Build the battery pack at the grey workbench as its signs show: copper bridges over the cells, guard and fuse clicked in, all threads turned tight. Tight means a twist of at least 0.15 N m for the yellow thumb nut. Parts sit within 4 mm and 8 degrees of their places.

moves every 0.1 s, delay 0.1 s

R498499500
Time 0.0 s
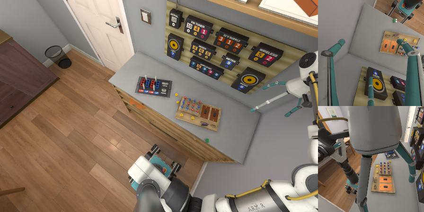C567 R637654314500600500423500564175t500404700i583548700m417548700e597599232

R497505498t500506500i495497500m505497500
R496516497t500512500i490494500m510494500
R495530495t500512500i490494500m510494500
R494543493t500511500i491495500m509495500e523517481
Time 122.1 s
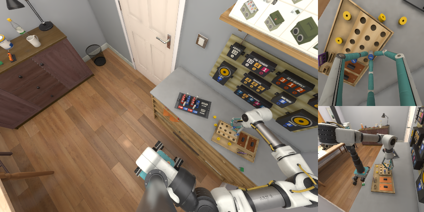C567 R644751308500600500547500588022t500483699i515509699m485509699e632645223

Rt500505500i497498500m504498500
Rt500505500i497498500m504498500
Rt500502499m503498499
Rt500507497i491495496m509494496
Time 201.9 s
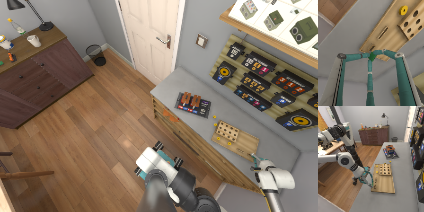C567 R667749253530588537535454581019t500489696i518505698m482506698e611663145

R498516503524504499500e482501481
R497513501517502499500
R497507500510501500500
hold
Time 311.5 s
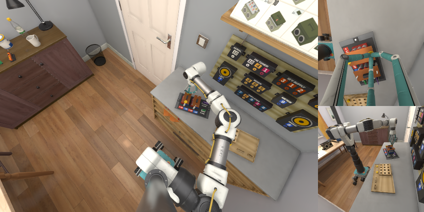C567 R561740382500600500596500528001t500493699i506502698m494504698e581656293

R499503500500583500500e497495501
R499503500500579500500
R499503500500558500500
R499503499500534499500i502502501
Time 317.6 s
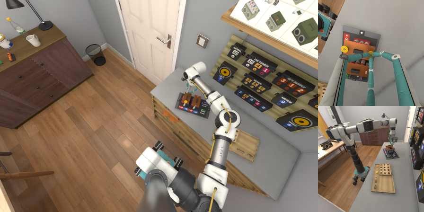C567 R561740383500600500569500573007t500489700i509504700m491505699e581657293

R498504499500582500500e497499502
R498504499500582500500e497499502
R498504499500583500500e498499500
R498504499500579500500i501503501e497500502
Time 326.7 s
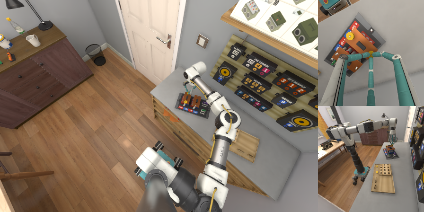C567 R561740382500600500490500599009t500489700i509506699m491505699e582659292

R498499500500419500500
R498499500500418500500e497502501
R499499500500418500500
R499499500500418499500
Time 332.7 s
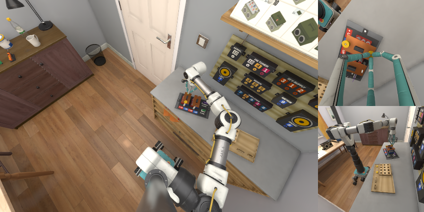C567 R561740382500600500533500594008t500490699i509505699m491505699e582659292

R499500499500419499500
R499499499500419499500
R499499499500419500500e497502503
R499499500500418500500
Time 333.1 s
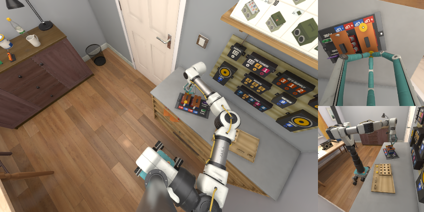C567 R561740382500600500439500579008t500490699i509505699m491505699e582660292

R499499500500418500500
R498499500500418500500e496501502
R498499499500419499500
R498499499500419499500
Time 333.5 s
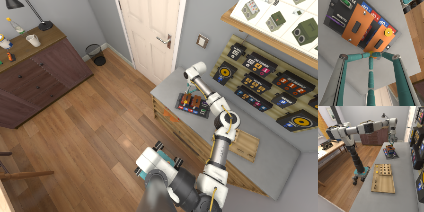C567 R561740382500600500401500514008t500490699i509505699m491505699e582660292

R498499499500418499500e497502502
R499499499500418500500
R499499500500418500500
R499499500500419500500e498501500
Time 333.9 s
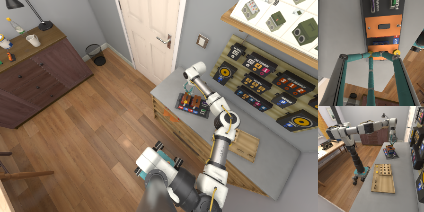C567 R561740382500600500426500433008t500490699i509505699m491505699e582661292

R499499499500419500500
R499500499500423500500
R499503499500443500500
R499506499500470500500
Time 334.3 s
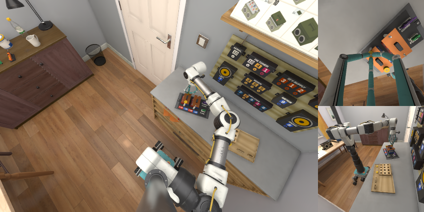C567 R561740382500600500509500400008t500490699i509505699m491505699e582661292

R499505500500509500500e497502501
R498503500500543500500e497500501
R498503500500566500500
R498503500500577500500t500499501i500501501
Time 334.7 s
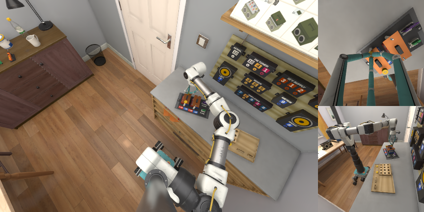C567 R561741382500600500484500401007t500490699i509505699m492506699e582661293

R498503499500580500500m499499501e499501501
R498503499500582500500
R498503499500582500500m498499501
R499503500500583500500e498501501
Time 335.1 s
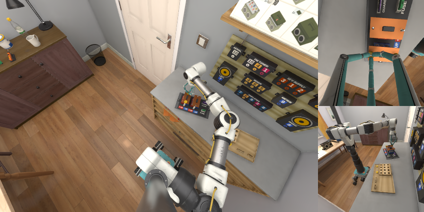C567 R561741383500600501415500448007t500490699i509504699m492505699e582661293

R499503500500583500500i500502501
R499503500500583500500
R499503500500583500500e498500500
R499503500500583500500t500498501
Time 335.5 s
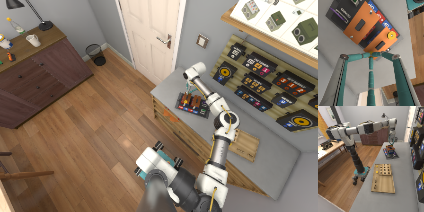C567 R561741383500600501402500522007t500490699i509504699m492505699e582661293

R499503500500583500500m497499501
R499503500500583501500i500503501e499500500
R499503500500583501500
R499503500500583500500
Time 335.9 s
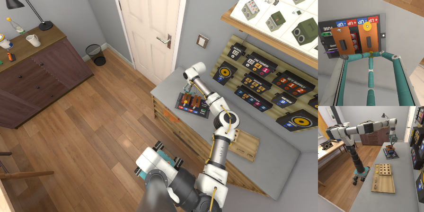C567 R561741383500600500455500589007t500490700i509505699m491505699e582661293

R499504499500583500500m498500501e498500502
R498504499500575500500
R499504499500553500500m498501501
Rt500498500i500503501
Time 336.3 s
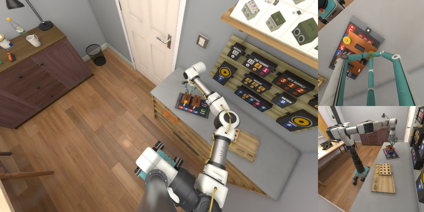C567 R561741383500600500536500593008t500490700i509505700m491505700e582660293

Rm497500501
hold
Ri500504501
Rt500501500
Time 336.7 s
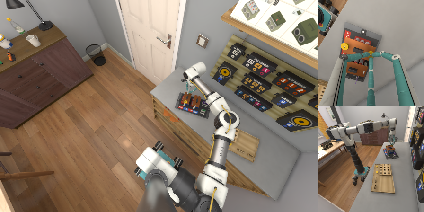C567 R561741383500600500551500586009t500488700i508505699m491506699e582660293

Ri501503501
R499499500500500500500
Rt500501500
Rm497499501
Ri502501501
hold
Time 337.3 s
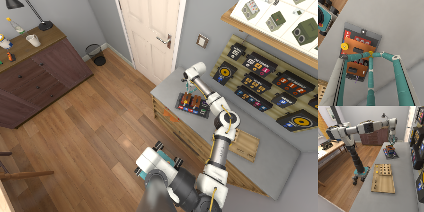C567 R561741383500600500551500586009t500489700i508507700m490505700e582660292

R498499499m501501500
R498497499i502500500m502501499
R498496499500487500500
R498497499500464500500i501499500
R499498499500442500500i499499500e497501503
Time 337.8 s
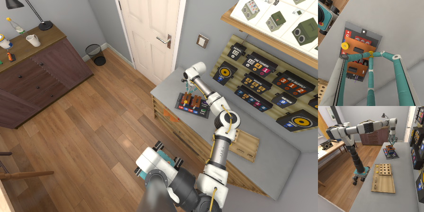C567 R561740382500600500540500592010t500489700i510507700m491505699e582660292

R499499499500429500500
R499499500500423499500
R498499499500421499500
R498499499500420499500e497502502
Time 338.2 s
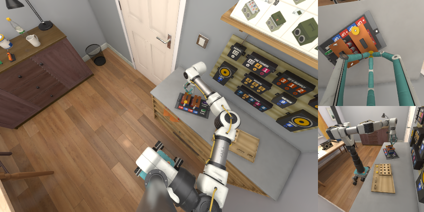C567 R561740382500600500473500596009t500489700i509506700m491505699e582660292

R498499499500420500500
R499498500500420500500
R499499500500420500500e496501503
R499499500500420499500
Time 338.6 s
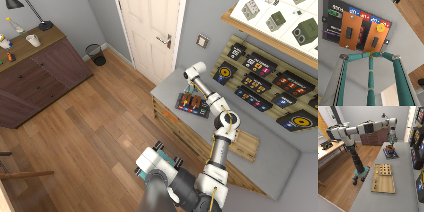C567 R561740382500600500405499532009t500489700i509506700m491505699e582661292

R499499499500420499500
R499499499500420499500e497501502
R499499499500420500500
R499499499500420500500
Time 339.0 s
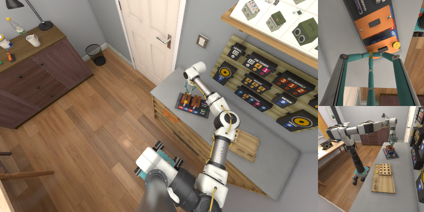C567 R561740382500600500409500458009t500489700i509506700m491505699e582661292

R498499499500420500500e498501501
R499499499500420500500
R499499500500420500500
R499501500500433500500e497501500
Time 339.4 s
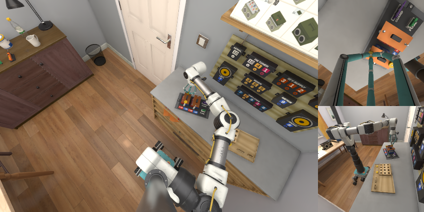C567 R561740382500600500473500404009t500489700i509506700m491505699e582661292

R498505499500456500500
R498506499500490499500
R498505499500527499500
R498503499500556500500e498503501
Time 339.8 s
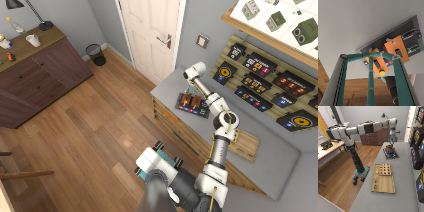C567 R561741382500600500514500401008t500489700i509505699m491505699e581661293

R498503500500572500500
R498503500500579500500
R498503499500581500500m499499501e498502501
R498503499500583500500m499498501
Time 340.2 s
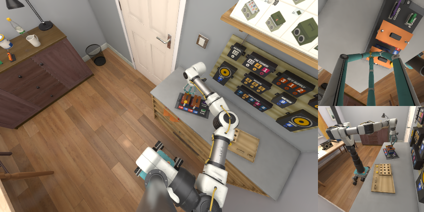C567 R561741383500600500445500417007t500489700i509503699m492506699e581662293

R498503499500583500500i500505501m498497501e499500500
R498503500500583500500m496496501
R498503500500583500500i501505501
R498503500500583500500m495497501e498501501
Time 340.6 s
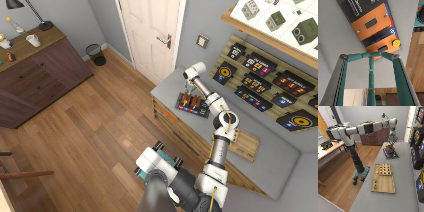C567 R561741383500600500400500500006t500489700i509503699m494506699e581662293

R499503500500583500500i501506502
R499503500500583500500m495498502
R498503500500583500500i501506502m495499502e499501499
R498503500500583500500
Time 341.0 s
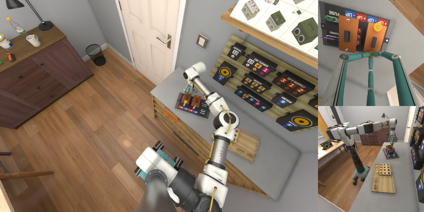C567 R561741383500600500436500577007t500489700i509504699m492504699e581661293

R499503500500583500500i501506502m495500502
R499503500500583500500e498501501
R499504500500583500500
R500504499500583500500e499500501
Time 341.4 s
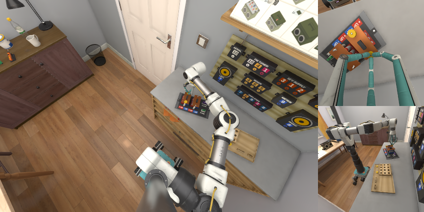C567 R561741383500600500508500600008t500489700i508506699m492506699e581661293

R500504499500583500500m494498501e499500500
R499503498500583500500t500502499i500499499m493496501e499500501
R498503499500583501500i500496499m492497502
R498503499500583501500t500502499
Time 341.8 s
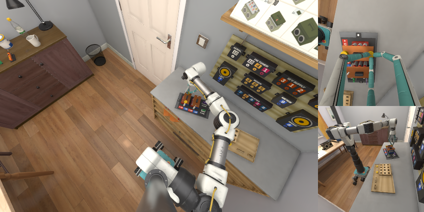C567 R561741383501600500588499548010t500488700i510508700m492506699e581660293

R498503499500583501500e498501502
R498503499500583500500t500503499m492496502
R498503499500583500500m491496503
R498503499500570500500t500503500i498500500e498500501
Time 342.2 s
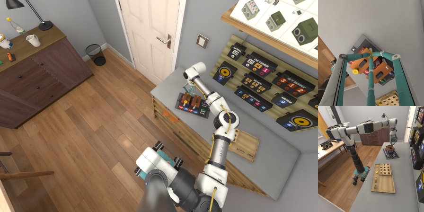C567 R561741383500600500596500473009t500489699i510505700m492506699e581660293

R497503499500547500500
Ri500500499m491496503
Rt500504499
hold
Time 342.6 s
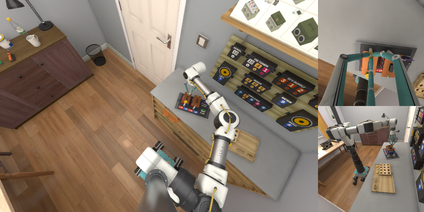C567 R561741383501600500571500430009t500489700i510506699m491505699e581660293

hold
hold
R498500499
R498497499500497500500
R498496499500479500500
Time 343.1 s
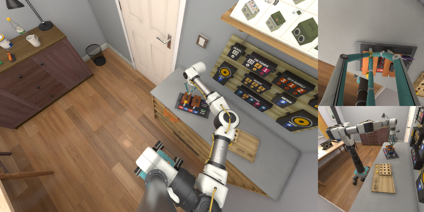C567 R561741383501600500571500429009t500489700i509505699m491505700e581659293

R497497499500458500500
R498498499500441500500t500498500m500502500e499502501
R498499499500433500500m506503498
R499499499500430500500m506503498
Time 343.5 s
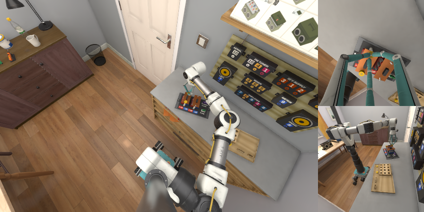C567 R561740382500600500594500466011t500491699i509505699m485503701e581660292

R499499499500428500500m504501499e499502501
R499499499500428500500
R499499500500428500500
R499499500500428500500e497501502
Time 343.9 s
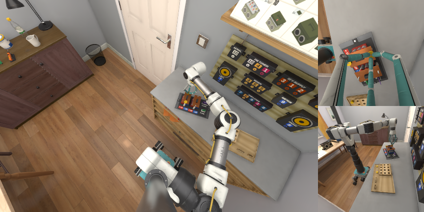C567 R561740382500600500591500541008t500490699i509505699m490505700e582660292

R499499500500428500500
R498498499500428500500
R498499499500431500500
R499503499500449500500
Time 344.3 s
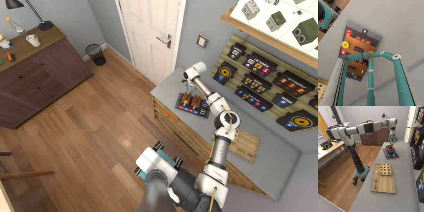C567 R561740382500600500527500596008t500490699i509505699m490505700e582661292

R499506499500474499500e496503503
R499506499500509499500e496501503
R498504499500538500500e497500502
R498504499500558500500i500500501e496502503
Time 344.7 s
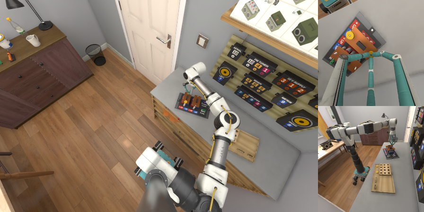C567 R561741382500600501519499598007t500490699i509505699m492506699e582661292

R498504500500568500500t500499501e496502502
R498504499500572500500e497503502
R498504499500573500500t500498501m497499501e497503502
R499504499500573501500i499503501e499502501
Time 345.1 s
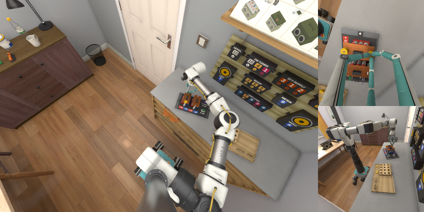C567 R561741383501600500580499560007t500491699i510502699m492506699e582661293

R499504499500574501500i498505501m497498501e499502501
R498504499500574501500e499502501
R498504500500574500500t500497501i500504501m496498501e497502502
R498504499499574500500i499505501m496498501e497502501
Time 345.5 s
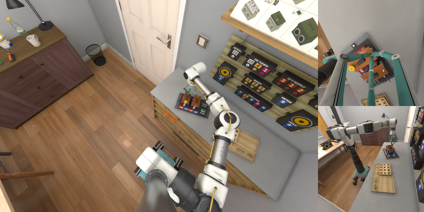C567 R561741383500600501600500496007t500490699i509502699m492506699e582660293

R498504499500570500500i500505501e498502502
R498504499500552500500t500501500i500505501m496498501
hold
Ri501506502m495499502
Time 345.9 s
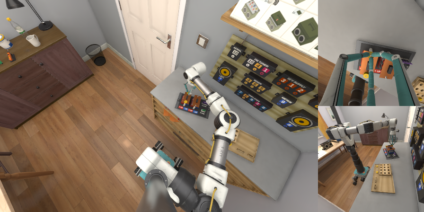C567 R561741383500600501576500435007t500489700i508504699m492505699e582660293

hold
R498504498499503500500
Ri501507502
Rm495499502
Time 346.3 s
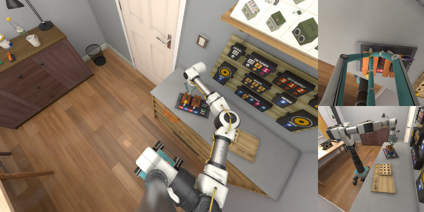C567 R561741383500600501571500429007t500489700i508503699m492505699e582660293

R498503498i502508502
R498500498
R498497498500497500500t500498500i505508502m492500502
R498497498500479500500t500492499i511510501m486504501
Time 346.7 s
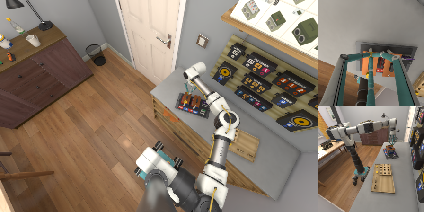C567 R561741383500600500571500429008t500489700i508507700m491504700e581660293

R498497499500458500500t500490500i512506500m484507501
R498498499500442500500t500493500i506499499m494506500e498501501
R498498500500434500500i501496499m502502499
R498499499500430500500m505500499
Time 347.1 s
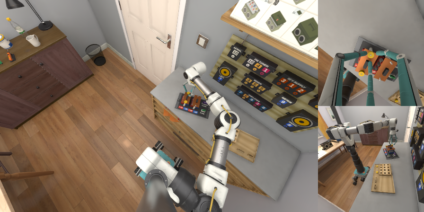C567 R561740382500600500597500474033t500479700i519512700m478511700e582660292

R499499499500429500500e498502501
R499499499500429500500
R499499500500432500500
R499503500500450500500
